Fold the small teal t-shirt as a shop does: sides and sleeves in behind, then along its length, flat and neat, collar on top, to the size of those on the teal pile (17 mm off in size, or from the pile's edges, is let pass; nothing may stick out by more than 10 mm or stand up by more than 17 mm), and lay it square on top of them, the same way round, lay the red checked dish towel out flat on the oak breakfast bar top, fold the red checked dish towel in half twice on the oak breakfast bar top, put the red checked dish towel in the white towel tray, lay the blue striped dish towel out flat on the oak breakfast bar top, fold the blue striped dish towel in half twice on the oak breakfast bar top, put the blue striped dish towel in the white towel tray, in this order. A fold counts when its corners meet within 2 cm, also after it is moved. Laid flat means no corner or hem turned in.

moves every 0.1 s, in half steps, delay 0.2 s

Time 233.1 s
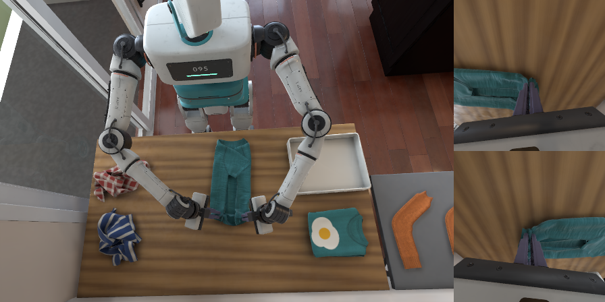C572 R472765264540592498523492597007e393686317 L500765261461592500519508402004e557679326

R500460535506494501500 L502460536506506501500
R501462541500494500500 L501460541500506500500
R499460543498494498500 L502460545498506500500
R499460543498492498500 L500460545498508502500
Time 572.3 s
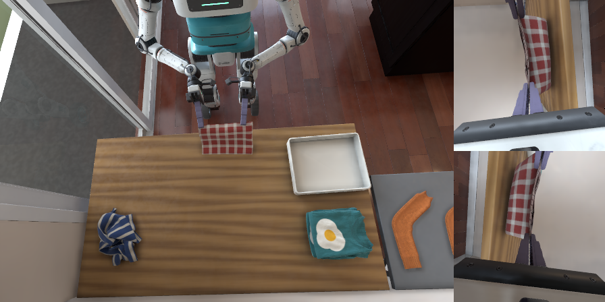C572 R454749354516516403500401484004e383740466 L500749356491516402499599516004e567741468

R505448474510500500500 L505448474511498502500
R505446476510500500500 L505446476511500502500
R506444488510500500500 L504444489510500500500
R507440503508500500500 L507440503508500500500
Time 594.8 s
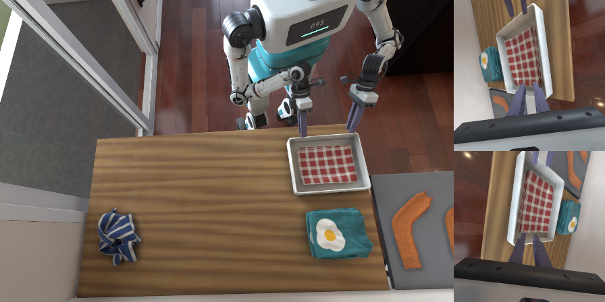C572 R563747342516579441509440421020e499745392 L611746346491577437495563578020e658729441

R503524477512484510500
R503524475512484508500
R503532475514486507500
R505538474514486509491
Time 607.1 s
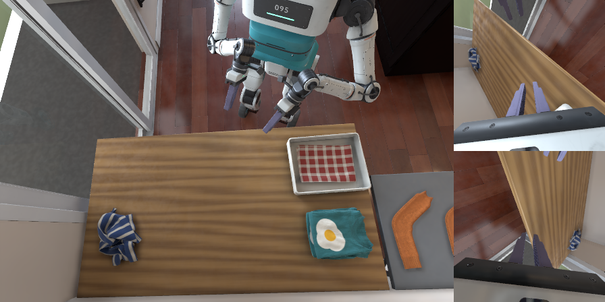C572 R479749383466577446459436435020e472745470 L518746352447577465555563555020e620729380

B487501418
B487501420
B487501422
B488501425
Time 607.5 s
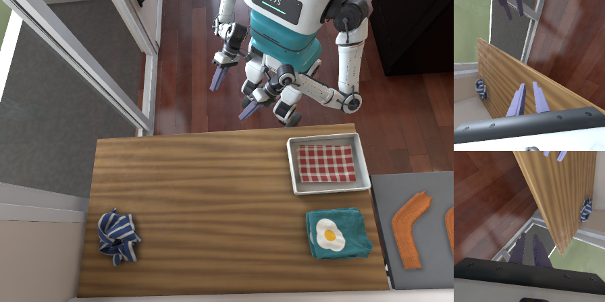C572 R464749409453577456444436447020e480745494 L495746369440577479567563540020e600729370

B488501428
L500500500 B489500431
B489500434
B490501438
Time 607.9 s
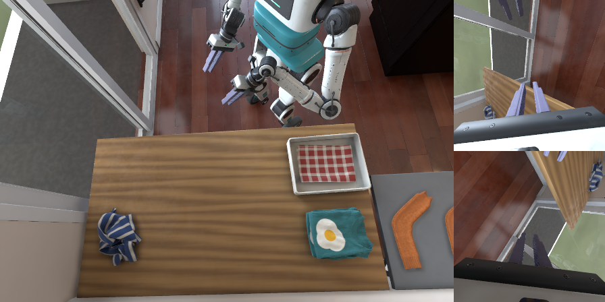C572 R458749431446577466435436460020e489745510 L480746386437577491574563525020e585729366

B490501443
R500500498 B491500448
B492500454
B494500459
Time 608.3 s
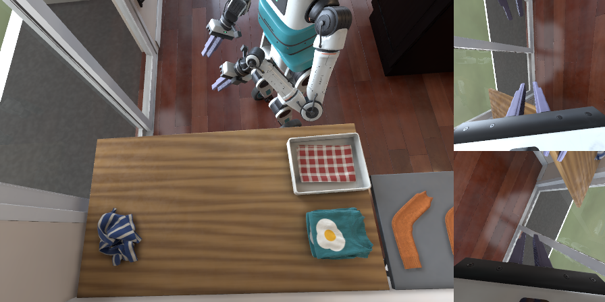C572 R456749455440577478428436474020e504745527 L468746406437577505577563510020e565729365

B495501464
R500500498 B495501470
L502500498 B496500477
B497499483
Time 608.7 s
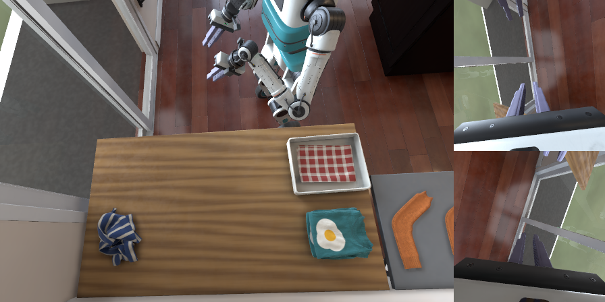C572 R457749468438577485425436482020e513745534 L463746418438577512578563501020e555729366

R500500498 B498500489
hold
B505500500
B514500501
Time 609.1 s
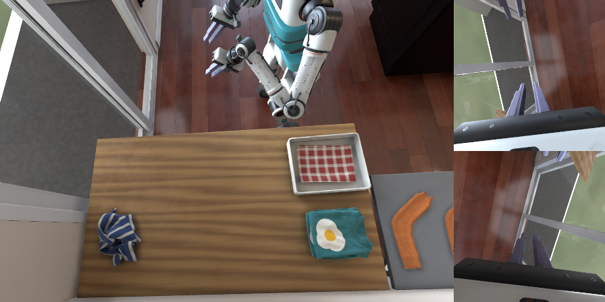C572 R457749472437577488425436485020e516745536 L462746422438577514578563498020e552729367

R498502500 B525500500
B535500500
B544500500
B551500500
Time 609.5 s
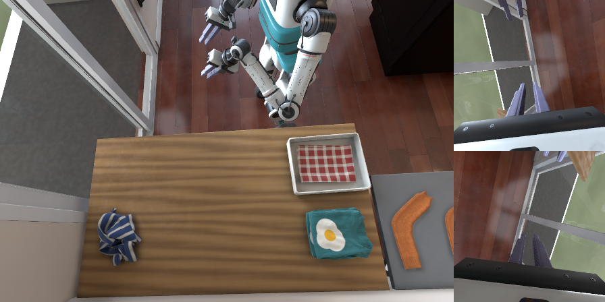C572 R448748469437577488425436485020e506745533 L453746419438577514578563498020e543729364

B557500500
B561500501
B564500501
B565500501
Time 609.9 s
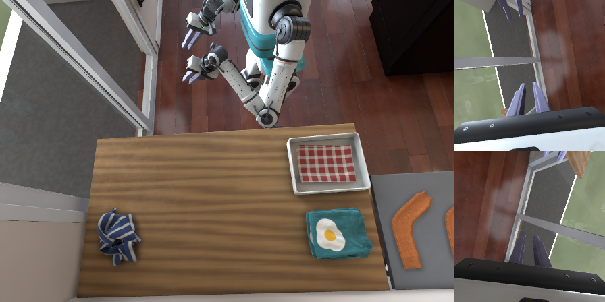C572 R428749463437577488425436485020e489745528 L432746413438577514578563498020e526729359

B565500500
B562500500
B557500500
B551500501
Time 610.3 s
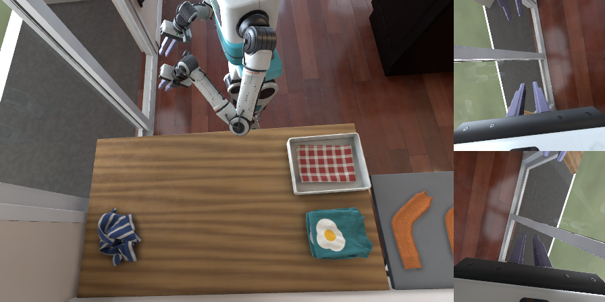C572 R400749454437577488425436485020e461745519 L404746404438577514578563498020e498729350

B545500501
B537500500
B527500500
B516500500
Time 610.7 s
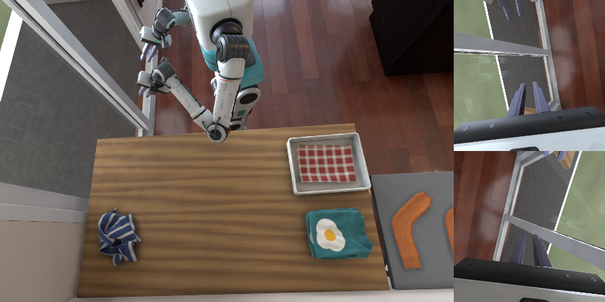C572 R376749447437577488425436485020e435745511 L381746397438577514578563498020e472729343

hold
B501500504
B501500511
B502500519
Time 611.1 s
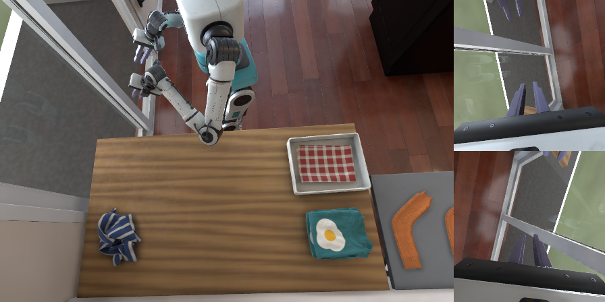C572 R373749446437577487425436485020e430745510 L377746396438577514578563498020e468729341

B504500526
L502500498 B505500533
B506500541
R500500498 B506500547
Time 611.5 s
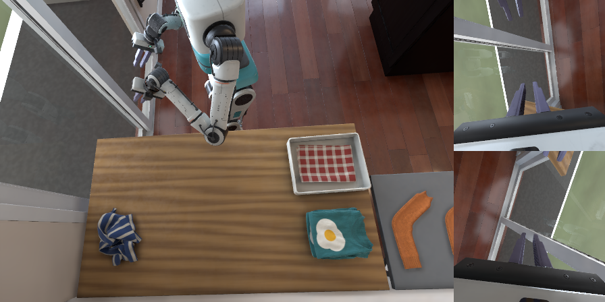C572 R372749437438577482426436479020e424745506 L381746387437577509578563505020e476729340

B507500553
B508501559
B509501564
B509501568
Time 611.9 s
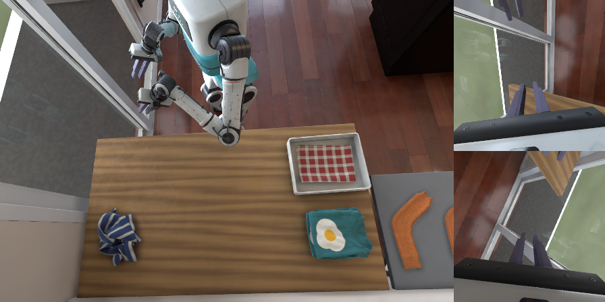C572 R372749421441577474430436469020e416745498 L388746373436577500576563515020e486729340

L502500500 B509500572
B509500575
B510501578
R502500498500498500500 B510501580
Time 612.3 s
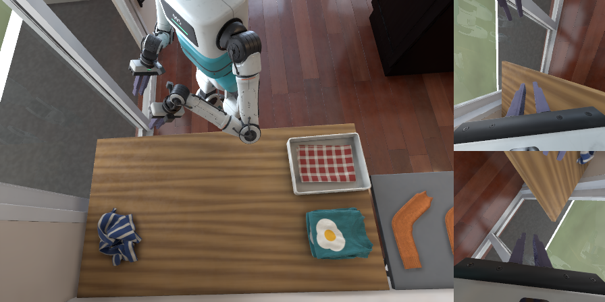C572 R377749397448577462438436454020e404745482 L403746354438577486571563531020e506729342

R502500498 B510501581
B511501581
B511501580
B510501579
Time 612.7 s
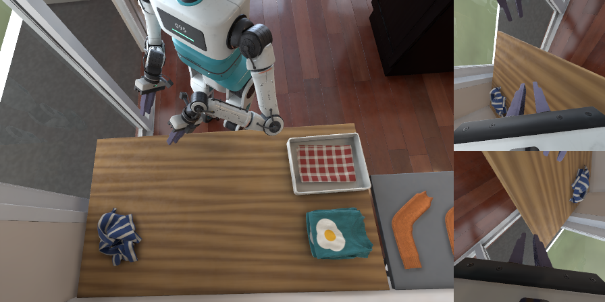C572 R390749371460577450452436440020e394745461 L426746336443577471561563548020e528729350

B510500578
B510500575
B509501572
B508501568
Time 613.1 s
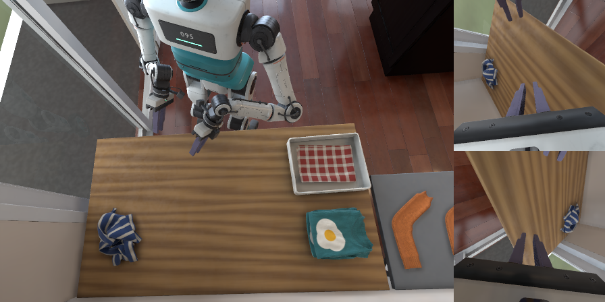C572 R410749348475577441470436429020e390745432 L454746324453577457546563563020e550729367

B508501563
B508500558
R498500500 B507500552
B506500546
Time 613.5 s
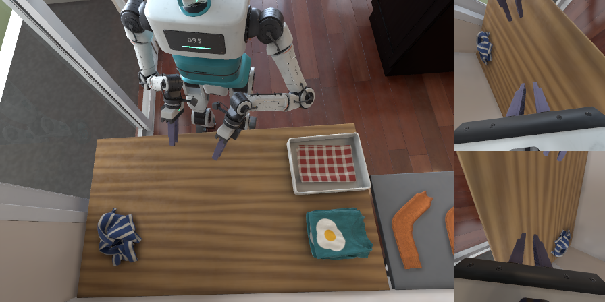C572 R428749334487577437485436425020e392745413 L476746319463577448532563571020e562729381

L498500500 B505500540
B504500533
R498500500 B503500526
B502500518
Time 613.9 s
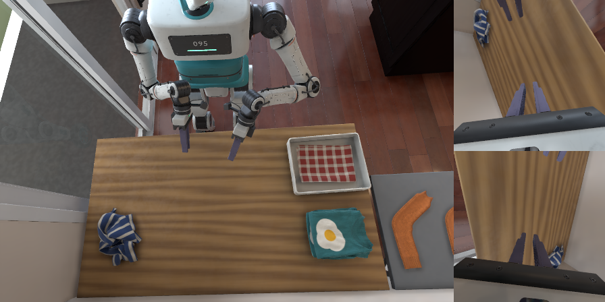C572 R440749329494577436494436423020e394745404 L489746319469577445524563574020e567729389

B502500510
R498500500 L498500498
R498500500500502500500
R500500500
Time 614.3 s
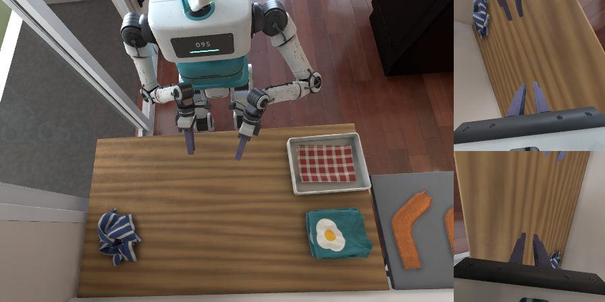C572 R445748327497577436497436423020e396745398 L494746319472577443520563575020e569729394

hold
hold
R478502474502502500503
R454502451504504499506
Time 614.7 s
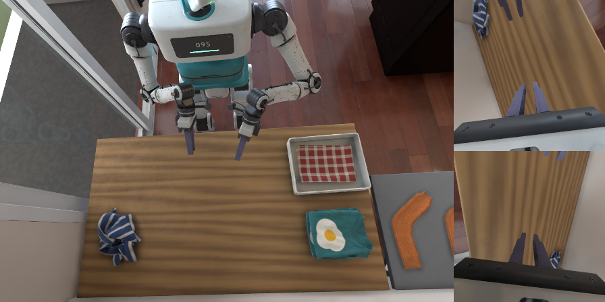C572 R444749327497577436497436423020e396745398 L494746319472577443520563575020e569729394

R446502442504504499500
R448502442504504499509
R449502444504504499500
R449502444504504499503
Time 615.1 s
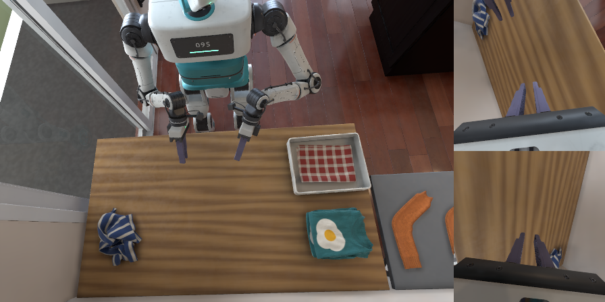C572 R435749316495579438494438422029e392743395 L494746319472577443520563575020e569729394

R446502442504506499500
R448502442504506499503
R449502444504504501500
R449500444502504502503
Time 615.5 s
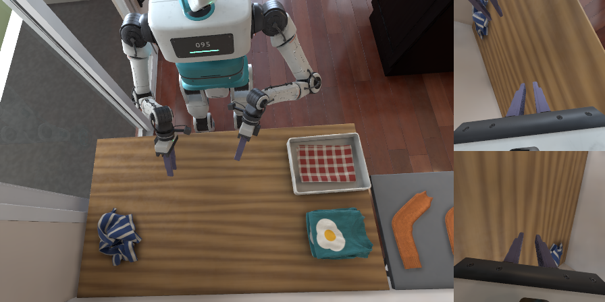C572 R422750302494581442490442419035e387739388 L494746319472577443520563575020e569729394

R449502444502504500500
R449502444504504499503
R447502444504506499500
R448502442504506499503
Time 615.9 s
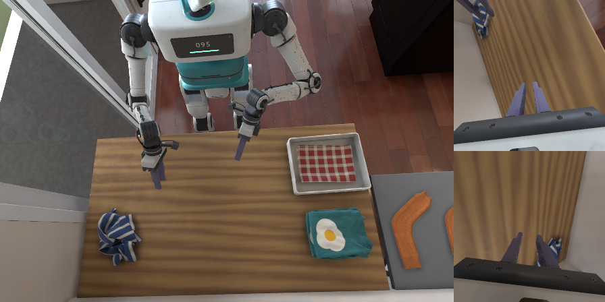C572 R412750291492583444488444418041e384736383 L494746319472577443520563575020e569729394

R448502442504504499500e497480468
R449500444502504500503
R449500444502504500500
R447502444504504501503
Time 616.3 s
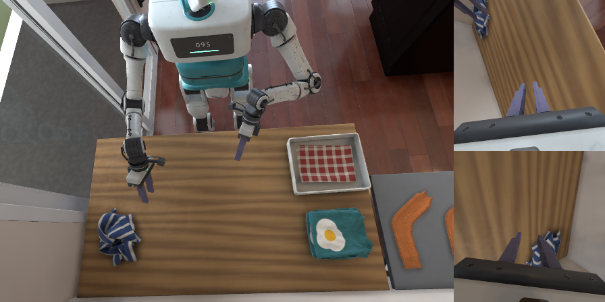C572 R398751277491585448484447416047e382730374 L494746319472577443520563575020e569729394

R449502444504506499500
R453502447502506500500
R470500468
hold
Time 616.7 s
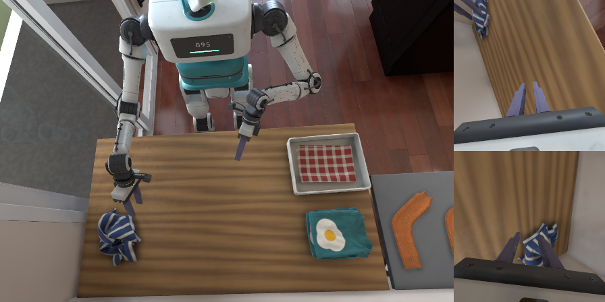C572 R388751266490587451481450415050e381725367 L494746319472577443520563575020e569729394

hold
hold
hold
hold
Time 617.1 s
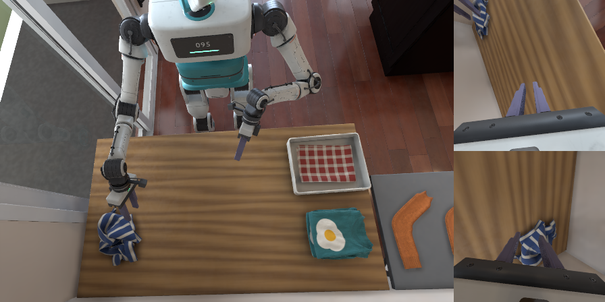C572 R386751263489587451481450416050e381722365 L494746319472577443520563575020e569729394

R491510504492490500496
R480518511482480500492
R472520514478478501500
R475518516476478501495
R476520513476478501500
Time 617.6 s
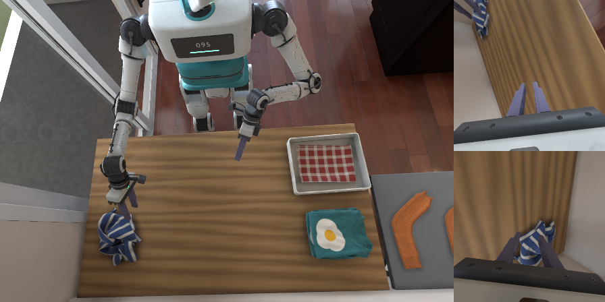C572 R383754265494582443489442419042e375727374 L494746319472577443520563575020e569729394

R476520513478478501496
R476520513478478501500
R478518511480478500500
R481522506487486499500
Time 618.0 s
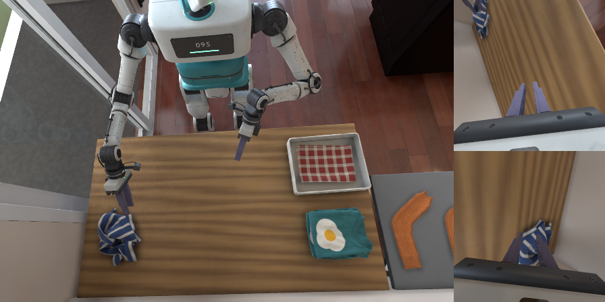C572 R377758268504570429503429430035e367731390 L494746319472577443520563575020e569729394

R485526497e503506512
R490528494e510506500
R492526493
R493516497
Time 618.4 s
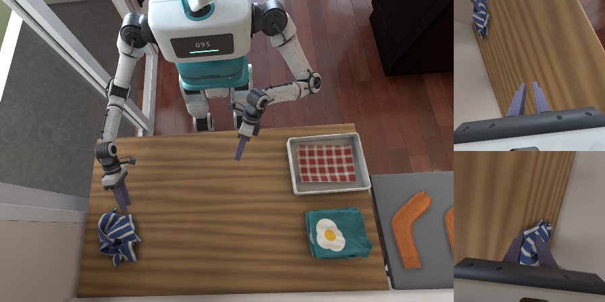C572 R374763269510564424508423436035e365732394 L494746319472577443520563575020e569729394

hold
hold
R500500500
R498500498498502500505
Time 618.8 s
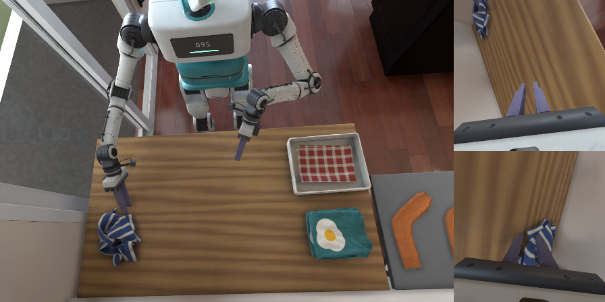C572 R372766268510564424508424436035e365732394 L494746319472577443520563575020e569729394

R485496497492512502500
R470494496488522501510
R467492497485524499500
R466492495485526499506
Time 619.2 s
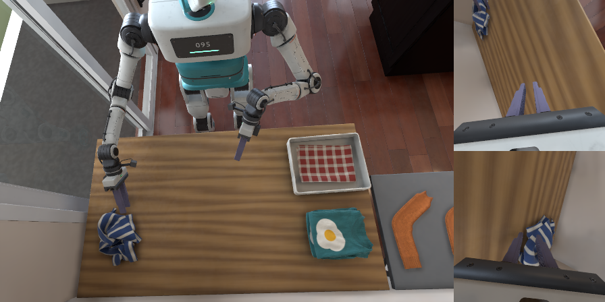C572 R369765268503560420503420440044e368734396 L494746319472577443520563575020e569729394

R466492495486526501500
R468492493484524502505
R479500488484516502500
R491508486484506502504
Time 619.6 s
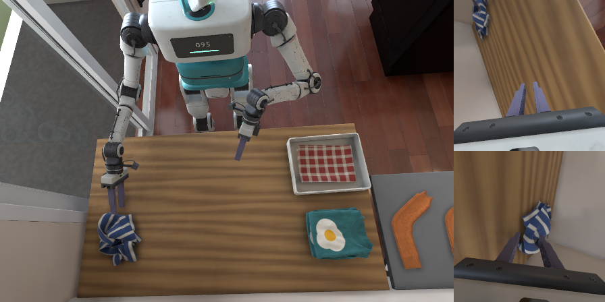C572 R363764267489552415494415448055e373737398 L494746319472577443520563575020e569729394

R496508482484500503500
R498508482486500503500
R498504480490500502500
R496504482
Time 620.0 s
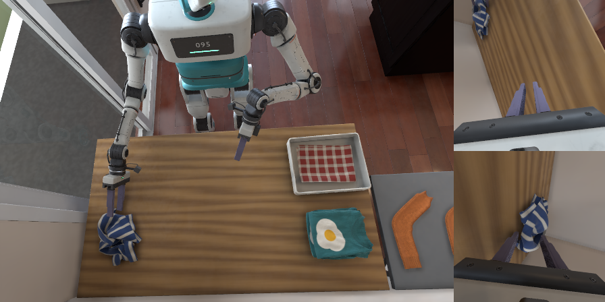C572 R360765263485542410493409459059e378740399 L494746319472577443520563575020e569729394

R498502490
hold
hold
R500502490
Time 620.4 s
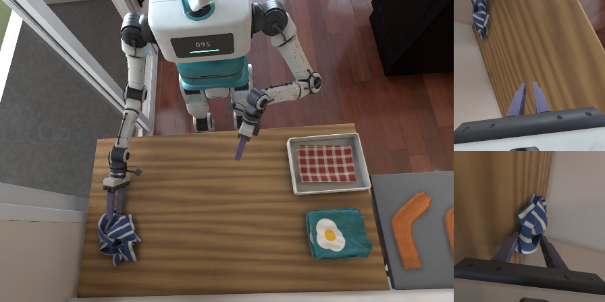C572 R360765261484539409493408462059e379740397 L494746319472577443520563575020e569729394

R498502480
R496502474
R495500479500500500493
R498496490494500501500
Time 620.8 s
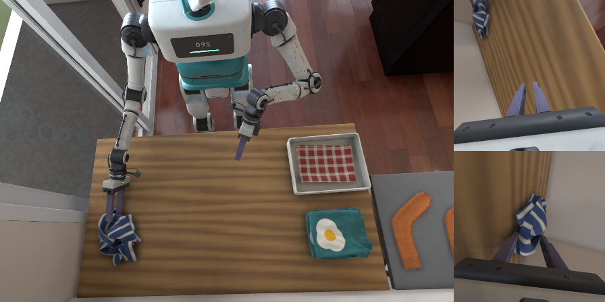C572 R359765257485539409493408462059e379739393 L494746319472577443520563575020e569729394

R501490504484500502483
R503484516480500502500
R502482520480500502500
R501490514486500503500
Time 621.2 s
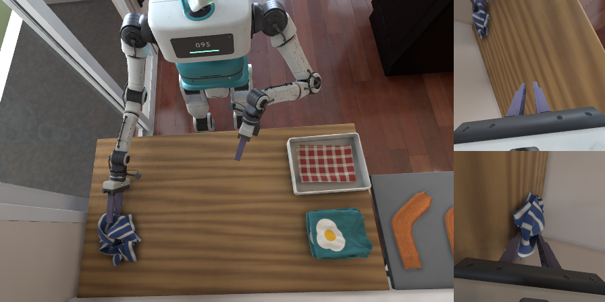C572 R359763258484530406495405470042e380740395 L494746319472577443520563575020e569729394

hold
hold
hold
R500498498496500501497
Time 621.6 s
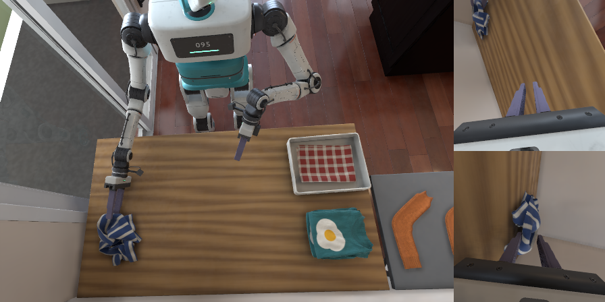C572 R360762259484524404496403476042e382741398 L494746319472577443520563575020e569729394

R501498494492500500500
R501500494492500500500
R499502496492500502500
R500502498494500501497
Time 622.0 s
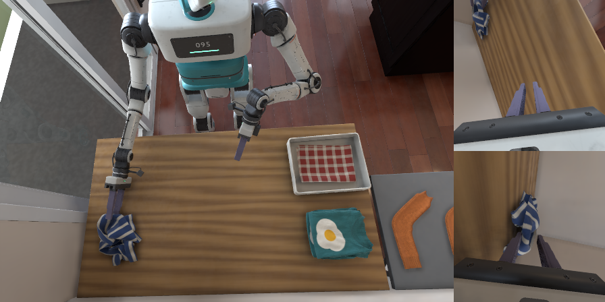C572 R360762258484520403496402480039e382741398 L494746319472577443520563575020e569729394

R500504500
R500504502500500500497
R500506502
R500504502500500500497
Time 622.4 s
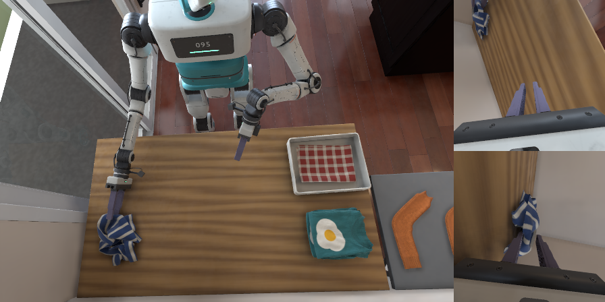C572 R359763258484517403497401483033e383741397 L494746319472577443520563575020e569729394

hold
R500500500500500500497
hold
R500500500500500500497
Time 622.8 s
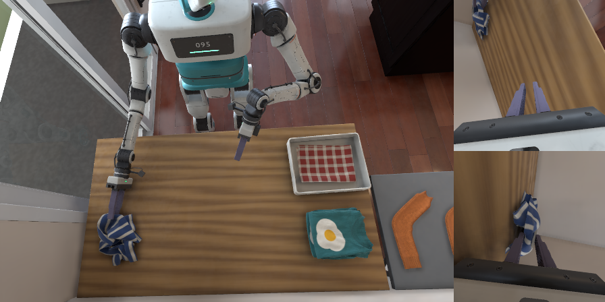C572 R359763259484517403497401483027e383741398 L494746319472577443520563575020e569729394

hold
R500500500500500500497
hold
R500500500500500500497
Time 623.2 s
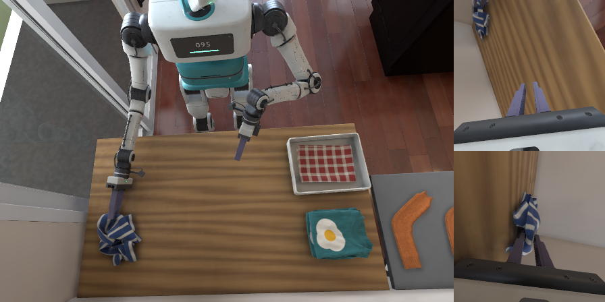C572 R359763259484517403497401483021e383741398 L494746319472577443520563575020e569729394

hold
R500500500500500500497
hold
R500500500500500500497
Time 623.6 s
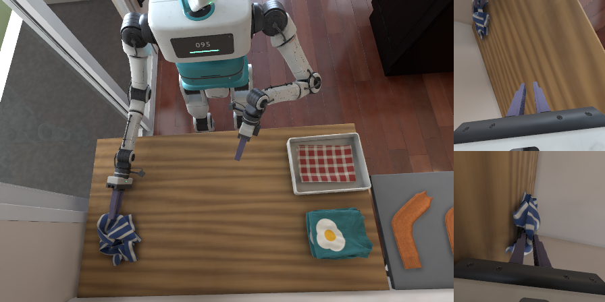C572 R359763259484517403497401483015e383741398 L494746319472577443520563575020e569729394

hold
R500500500500500500497
hold
R500500500500500500497
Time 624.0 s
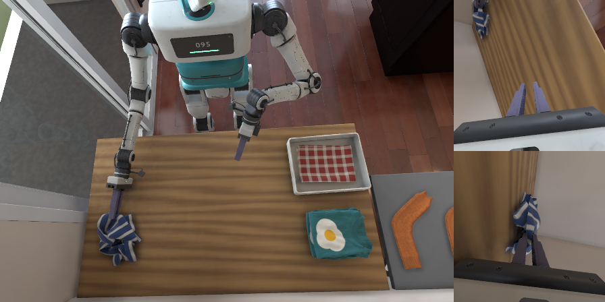C572 R359763259484517403497401483010e383741398 L494746319472577443520563575020e569729394

hold
R500500500500500500497
hold
hold
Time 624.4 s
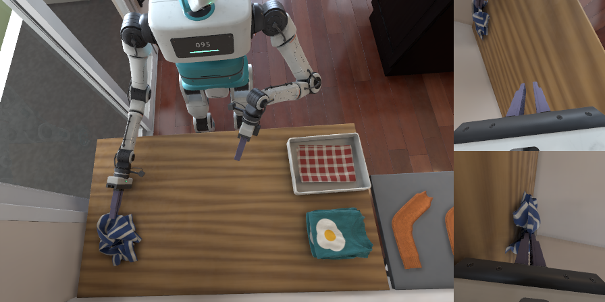C572 R359763259484517403497401483002e383741398 L494746319472577443520563575020e569729394

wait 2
R508476500502498500505 L503492493499502506500
R515450503 L505482485497502513503
R517442504502496500500 L508478482496502517500
R517444504502494500500 L508478482496502517500
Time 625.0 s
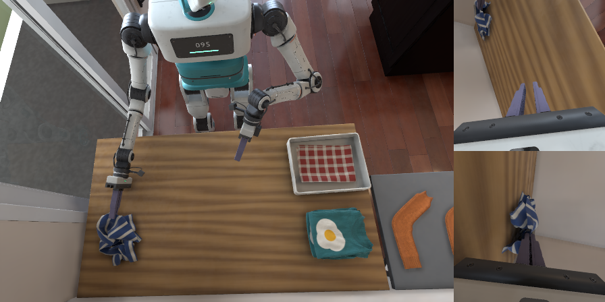C572 R361759259484518403497402482002e383741398 L494745318469576443519564575020e570729394

R517442502502494500500e486496503 L506480482495502515500
R517442502502496500500 L506480482495502515500
R517442502502496500500 L506478482495502515500
R517442504502494502500 L507478484497502515500
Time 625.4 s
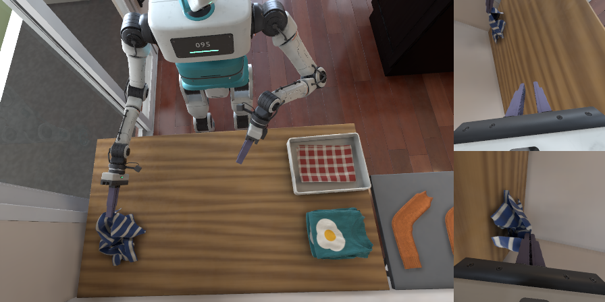C572 R364747260488520403497402480002e380741400 L496740314459569441512568572023e574727398

R526436506502492500500 L507480484497502515500
R537432508502490500500 L506480482496502517503
R539430510502490500500 L506480482496502517500
R539428512502490500500e487490487 L506478482495502515504
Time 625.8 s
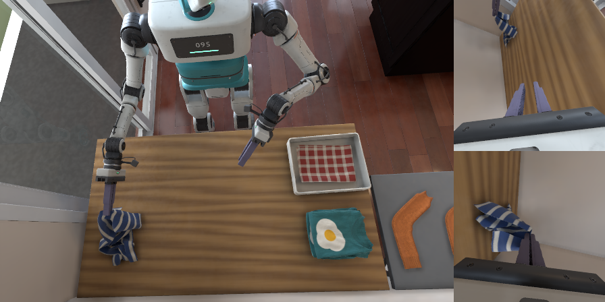C572 R371731261493522403498402478002e375738399 L497735310448561440503571570023e578725401

R541430511502490500500e487488480 L506478482495502515500
R541428509502490502500e485484477 L506478482495502515500
R541430511502490502500 L506480482495502515500
R539430512502490500500 L506480482495502515500
